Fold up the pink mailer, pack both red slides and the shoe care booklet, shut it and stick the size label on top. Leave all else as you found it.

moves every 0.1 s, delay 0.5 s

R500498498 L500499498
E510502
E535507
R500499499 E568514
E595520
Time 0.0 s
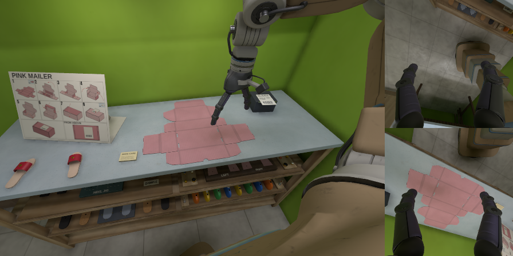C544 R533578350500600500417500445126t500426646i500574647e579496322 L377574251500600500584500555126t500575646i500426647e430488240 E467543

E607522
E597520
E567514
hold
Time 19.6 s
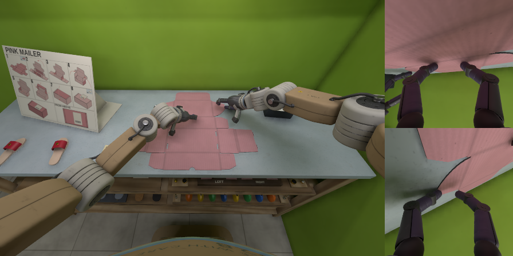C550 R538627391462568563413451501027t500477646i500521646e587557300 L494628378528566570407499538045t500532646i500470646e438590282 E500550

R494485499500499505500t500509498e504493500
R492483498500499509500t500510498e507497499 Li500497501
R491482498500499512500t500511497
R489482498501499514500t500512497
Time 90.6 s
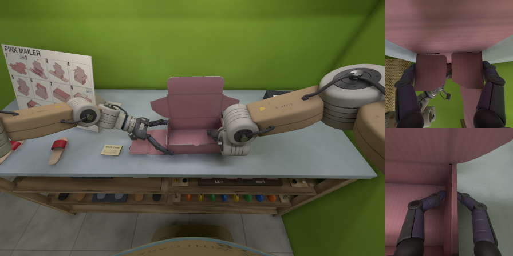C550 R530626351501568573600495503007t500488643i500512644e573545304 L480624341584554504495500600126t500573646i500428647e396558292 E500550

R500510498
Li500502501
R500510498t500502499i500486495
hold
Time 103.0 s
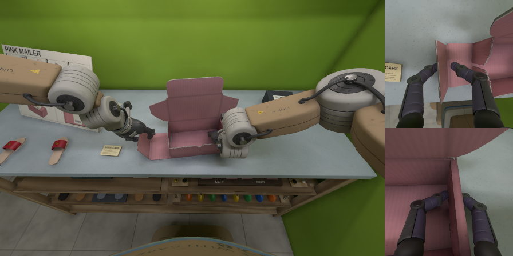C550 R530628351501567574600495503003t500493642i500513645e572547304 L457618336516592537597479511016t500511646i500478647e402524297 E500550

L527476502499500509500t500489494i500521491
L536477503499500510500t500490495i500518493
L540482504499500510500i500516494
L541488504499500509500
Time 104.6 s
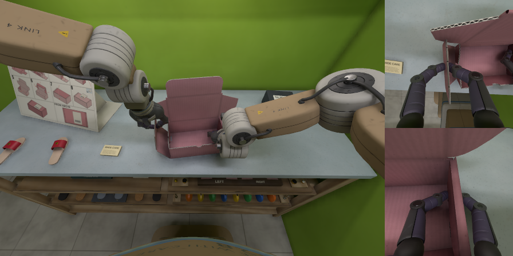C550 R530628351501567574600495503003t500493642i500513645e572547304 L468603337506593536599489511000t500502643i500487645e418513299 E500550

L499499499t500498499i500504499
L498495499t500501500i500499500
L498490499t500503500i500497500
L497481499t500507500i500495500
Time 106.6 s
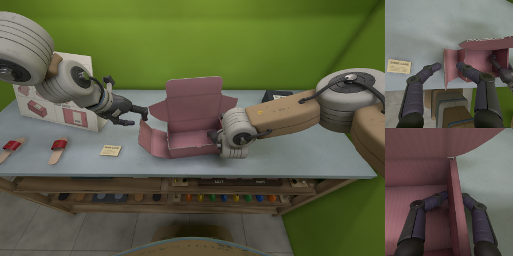C550 R529628351501567574600495503003t500493642i500512645e572547304 L454594335526587542593466512030t500524646i500477647e393512288 E500550

L523529503503500491500
L522506502502500494500
L521491502501499497500
L521485501502498499500
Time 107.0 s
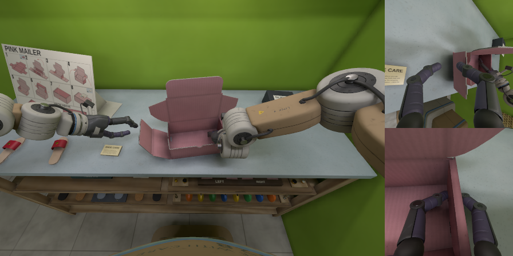C550 R530628351501567574600495503003t500493642i500512645e573546304 L446608337556568548573432511030t500524646i500477647e369535269 E500550

L525483502503498500500
L530484503503497500500t500500501
L534487503503496500500e519501521
L536491503504495501500t500501501e524503524
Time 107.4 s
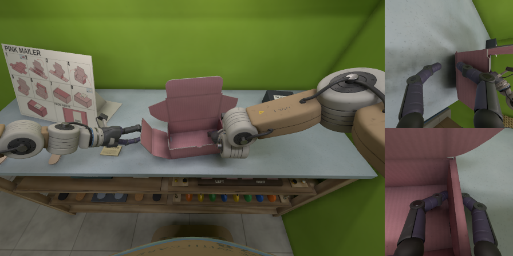C550 R530628351501567574600495503003t500493642i500512645e573546304 L454618339563559550564424509030t500524646i500477647e372546273 E500550

L532495503504495506500e529498527
L526497502503495512500
L523499501503494518500
L521503501504494523500
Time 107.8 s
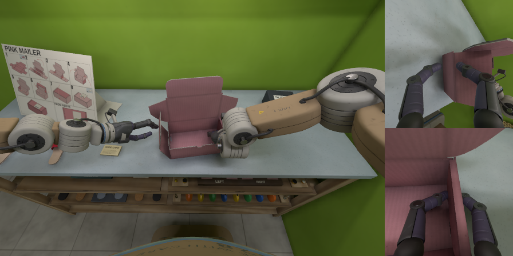C550 R530628351501567574600495503003t500493642i500512645e573546304 L465611340561557555564423509029t500523646i500477647e376545278 E500550

L517506501504495531500t500501500e589466539
L511508501504495536500e609467530
L507510503505495537500i500504499e608484512
L504513503504496535500i500504499e598497500
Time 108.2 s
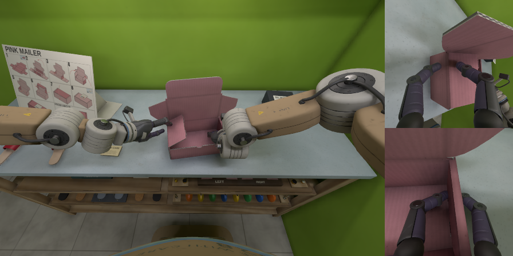C550 R530629351501567574600495503003t500493642i500512645e573547304 L476610342550561562571431510030t500523646i500477647e387544289 E500550

L502516502504497527500t500495499i500509498e575506493
L501518501504498518500t500491497i500514496e549515491
L499518500502499511500t500487496i500521494e527517494
L499516499500499507500t500493498i500518495
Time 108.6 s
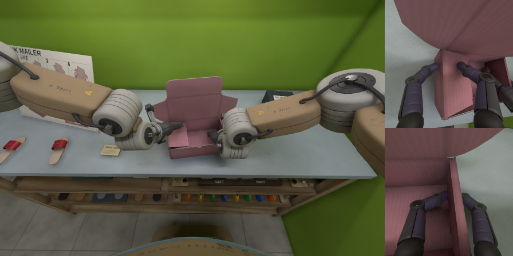C550 R530628351501567574600495503003t500493642i500512645e573547304 L481613342517571568594467512035t500524646i500473647e420533303 E500550

L500510499t500499500i500512497
L501507499t500504501i500508498
Lt500505502i500506499
L501502499499500500500t500504501i500504499
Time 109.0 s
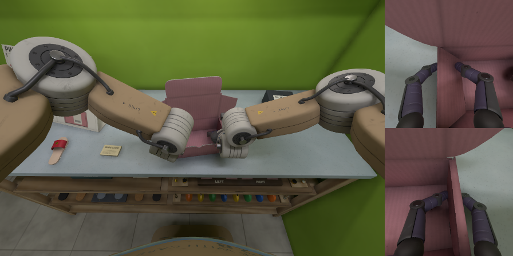C550 R529628351501567574600495503003t500492642i500512645e572547304 L481620344491568573599499513027t500518644i500475646e450534302 E500550

Lt500503501i500504499
hold
L500501499t500499500i500507499
Lt500495499i500512497
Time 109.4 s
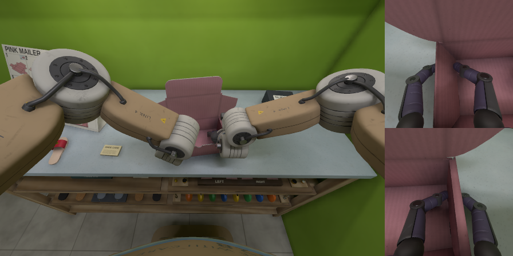C550 R529628351501567574600495503003t500492642i500512645e572547304 L481623344488568573599503514024t500517644i500476646e454538301 E500550

L499501498499499500500t500489496i500521493
L498502497498499500500t500481492i500534486
L497502497t500477489i500539480
L496502497t500480490i500537481
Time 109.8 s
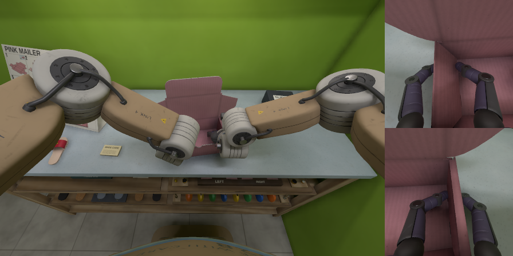C550 R529628351501567574600495503003t500492642i500512645e572547304 L481623344488568573599503513030t500521645i500475646e454538301 E500550

L496501497t500479490i500536481
L497500497499499500500i500533483
L498500498i500531484
L498500499499499501500
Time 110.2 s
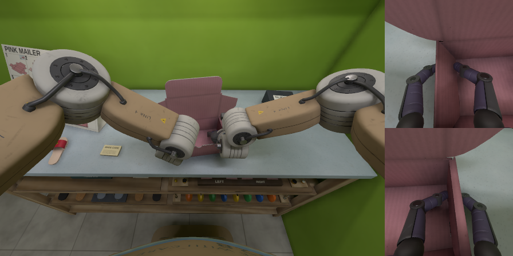C550 R529628351501567574600495503003t500492642i500512645e572547304 L480623344487568572599504514020t500516644i500479645e454538300 E500550

hold
hold
L501503497501499500500
L503506496503498499500t500484493i500523489
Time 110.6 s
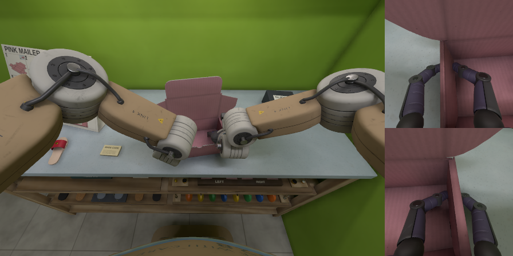C550 R529628351500567574600496504003t500492642i500512645e573547304 L479624343487569571599504514011t500513643i500485643e453538301 E500550

L503508496502499499500t500488495i500520492
L503509497t500491496i500517493
L503510497t500494497i500516494
L503511497i500515495
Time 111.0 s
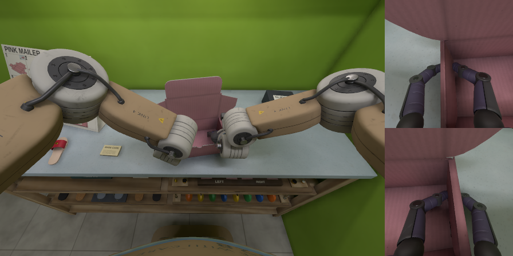C550 R529628351500567574600496504003t500492642i500512645e573547304 L478624343486569571599505515010t500513643i500487643e453538301 E500550

L502511497t500497499i500515495
L502511497i500514495
L501511498
L501510498t500501500i500514495
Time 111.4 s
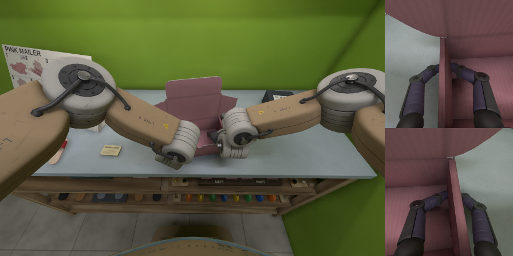C550 R529628351500567574600495504003t500492642i500512645e573547304 L479625343485567573599505516007t500509642i500486643e455540300 E500550

L501509498i500514495
L501509499
hold
Li500514495
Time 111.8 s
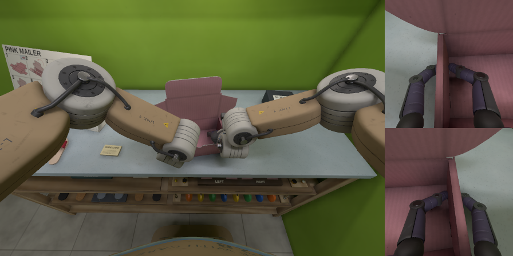C550 R529628351500567574600496503003t500492642i500512645e573547305 L479627343484569570598505517006t500507641i500484644e455541301 E500550

hold
Li500514495
hold
hold
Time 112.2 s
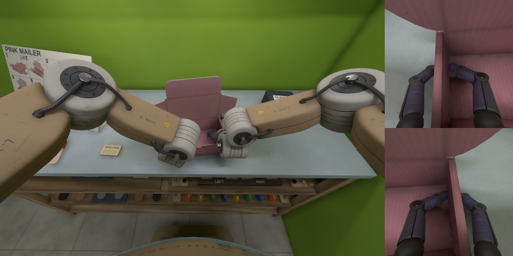C550 R529628351500567574600496503003t500492642i500512645e572547305 L479628343484570570598506517007t500508641i500484644e455541300 E500550

R500499499500500500500 L500499499500500500500
hold
L500500500t500497500i500516494
R499500498 Li500515495
hold
Lt500497499i500516494
R499501498t500509496i500477489 L500502499502501499500
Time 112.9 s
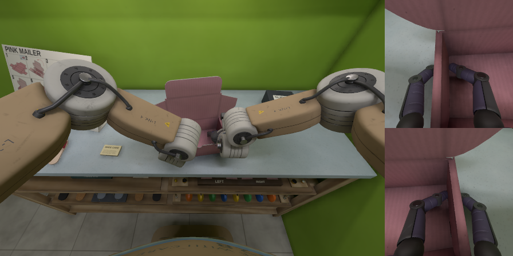C550 R529628351501568574600495504003t500492643i500512645e573546304 L479627342482571568598507518007t500508641i500484645e455541300 E500550

R498504498t500507496i500479490 L500506499504503498500
R497507498t500506497i500480491 L500509499506504497500
Ri500481492 L500509499
R497506497t500505498 L499509499t500499500
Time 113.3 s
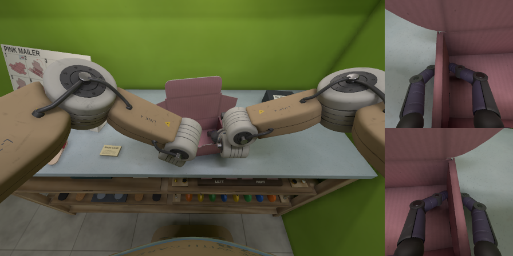C550 R529628351501567574600495503003t500492643i500512645e572546304 L479627342482570569598507518005t500507642i500485645e455541300 E500550

Ri500482492
hold
R497505497t500508497i500477490 L499507499t500496498i500523491
R497501498t500510496i500475488 L499504499t500494496i500526488
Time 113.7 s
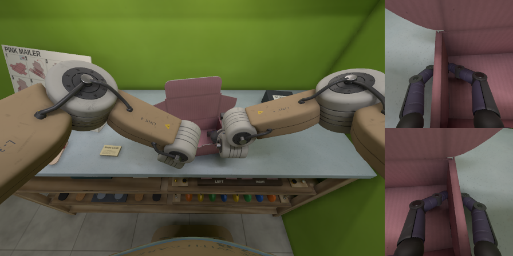C550 R529628351501567574600495503004t500492642i500512645e572547304 L479628343484569571598506517005t500505641i500483645e455542300 E500550

R497499497i500474487 L498501500
R496499496 L497501502505505498500t500494497i500526488
R495499495500501501500 L495501504505508498500
R494499495 L495501505504509498500
R494500495500501501500 L495502506503508497500e478502506
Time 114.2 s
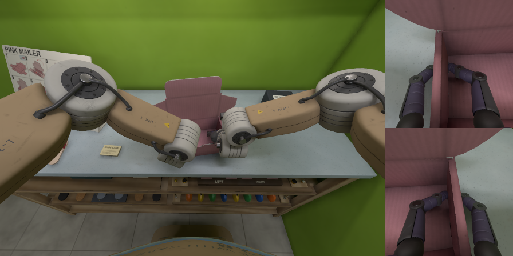C550 R529628351501568574600495503003t500492642i500512645e572547304 L479628343483569570598506517005t500505641i500483645e455541300 E500550

R494500495 L495502506503508497500e475503507
R495500494500500501500t500509495 L495502506503509497500e474502506
R495500494 L495502506504509498500e476502506
R495500494 L495501505504509498500e476501505
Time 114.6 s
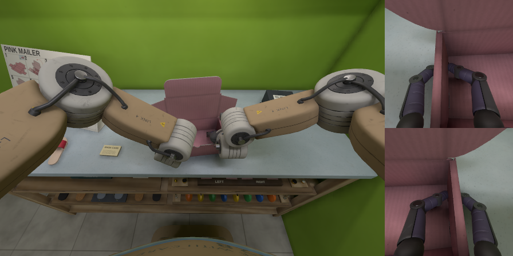C550 R528628350501568574600496502003t500492643i500512645e571547304 L478627344487569571599506513004t500504641i500484645e453540300 E500550

R496500495 L496502503503507497500
Rt500508496
L499502500
hold
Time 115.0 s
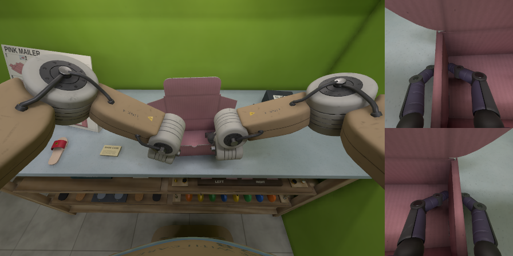C550 R527628348504568573600495499004t500493643i500513646e568548304 L477628346492569572600505506004t500504641i500484645e446540302 E500550

R499500497501496503500t500505497i500481491 Lt500496498i500517493
R501500497501496505500t500501499i500495498 L497501498503504495500t500499500i500504499
R503499497501495506500t500498500i500501500 L496500497503503493500t500502500i500499500
R503497498t500496500i500503500 L496499497t500504500i500497500
R504496498t500492501i500505500 L496497497t500510501i500494500
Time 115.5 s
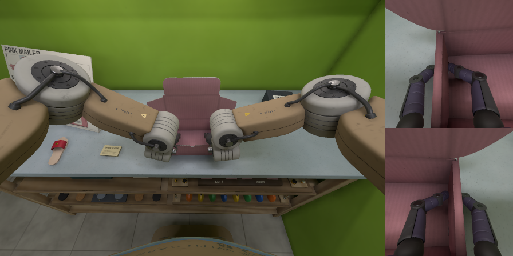C550 R526628348506568573600494497004t500493642i500514646e565549303 L476628347494569572600505503004t500504641i500484645e442541303 E500550

R503494498t500484502i500511499 L496495498t500517503i500490500
R501489497500497502500t500482503i500509500 L497489497501503498500t500515503
R501476495497498502500t500487502 L498476495497502498500t500510503i500497501
R500464493492499501500t500496501e507466502 L500464493493502499500t500505502
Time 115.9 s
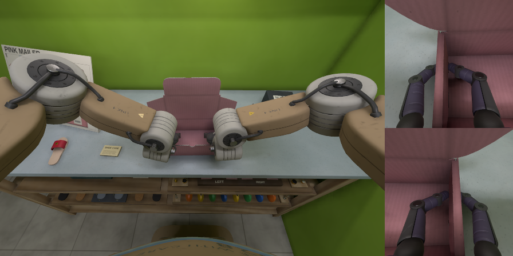C550 R526628348503569572600498498008t500492642i500516647e568549303 L476627347496569572600501504008t500506642i500482646e441540303 E500550

R500456492487499500500e504446499 L500457492488501500500
R503454492484503503500e506440495 L497455492485496496500
R513461490483515515500e528455491 L488463491483484486500t500501500
R522470489482526525500e549478489 L481473490483473478500
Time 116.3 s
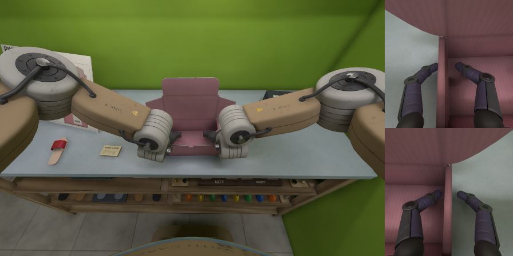C551 R527624347500570572600500501034t500474645i500525646e571546303 L475624346499569572600500502033t500522645i500473646e439538303 E500550

R527475489482531528500e555492487 L477480491483467477500
R529477488480534527500 L474483491482464478500
R529480486479534524500 L471488492482463480500e465492489
R530481486477535522500 L469491494482462482500e468493488
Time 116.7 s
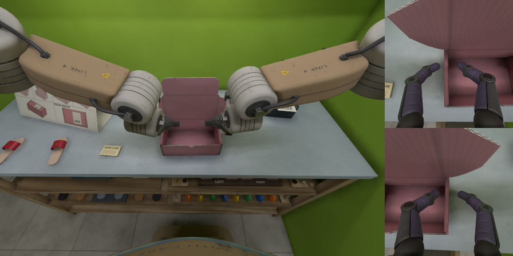C550 R528607344498581558600505497036t500473646i500526646e574526303 L474607343501580559600495506035t500526646i500474647e432523302 E500550

R530482486476535520500 L468493495481462484500e473500490
R531483486474536518500e529496481 L468496495480462486500e478500491
R532484485473537515500e522493483 L468497495480461489500e484500493
R529485486474533512500e515492486 L471497495481464492500e491499495
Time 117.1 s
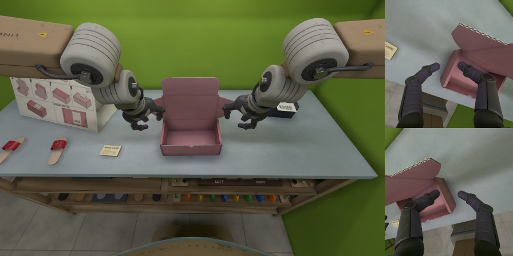C550 R539597338485591539579534449036t500473646i500526646e595520297 L464599339506592539578472555036t500526646i500474647e414518299 E500550

R523488489478526509500e508494491 L476498496485471495500e496498497
R515491493485518505500e502494496 L485498498490481497500e500499500
R507495496492509502500 L493498498495491499500
L497499498
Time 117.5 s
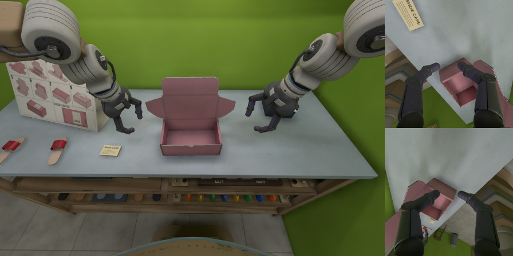C550 R552590332473595517532525409036t500473646i500526646e611519289 L451597336511598518529480593036t500526646i500474647e401516294 E500550

hold
L500499499500500500500
R500499498 L500499499
hold
